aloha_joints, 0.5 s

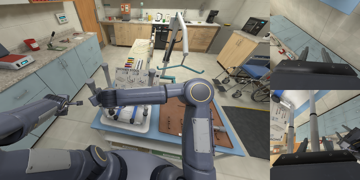R joints -26 55 58 93 83 -48 -115, 370 305 311, 46 67 -59, -82 57 0, 50. L joints 51 -15 10 128 128 -20 -73, 310 503 240, 40 50 -77, -82 -17 -54, 45. Torso joints 512. Base. Camera 52 16 728, 69 12 -71, 18 -98 0
[0.884, -0.257, 0.173, 2.227, 2.236, -0.343, -1.279, 0.41, -0.458, 0.967, 1.009, 1.622, 1.451, -0.833, -2.005, 0.46, 0.512, 0.000, 0.000, 0.000]

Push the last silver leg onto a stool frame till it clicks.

[0.885, -0.257, 0.174, 2.227, 2.235, -0.343, -1.277, 0.41, -0.311, 0.783, 1.145, 1.792, 1.614, -0.887, -1.925, 0.40, 0.512, 0.000, 0.000, 0.000]
